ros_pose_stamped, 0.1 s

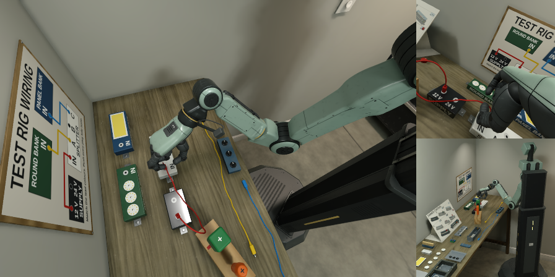R 457 421 132, -11 25 -96, 41 89 19, 12, tips 22 35 128, 23 78 131, 8 52 90, -13 49 79. Base. Camera 236 548 738, 27 -41 -87, -79 -62 5
pose: {position: {x: 0.4574, y: 0.4208, z: 0.1325}, orientation: {x: -0.201, y: -0.969, z: -0.115, w: 0.080}}
gripper: {position: 0.0116}
thumb: {thumb_x: 0.0222, thumb_y: 0.0346, thumb_z: 0.1282}
index: {index_x: 0.0234, index_y: 0.0784, index_z: 0.1309}
middle: {middle_x: 0.0079, middle_y: 0.0520, middle_z: 0.0896}
ring: {ring_x: -0.0134, ring_y: 0.0486, ring_z: 0.0793}
base: {forward: 0.0000, left: 0.0000, turn_left: 0.000}

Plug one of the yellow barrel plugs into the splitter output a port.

pose: {position: {x: 0.4780, y: 0.3716, z: 0.1360}, orientation: {x: -0.217, y: -0.971, z: -0.104, w: 0.008}}
gripper: {position: 0.0114}
thumb: {thumb_x: 0.0216, thumb_y: 0.0345, thumb_z: 0.1284}
index: {index_x: 0.0234, index_y: 0.0782, index_z: 0.1309}
middle: {middle_x: 0.0078, middle_y: 0.0521, middle_z: 0.0897}
ring: {ring_x: -0.0134, ring_y: 0.0480, ring_z: 0.0791}
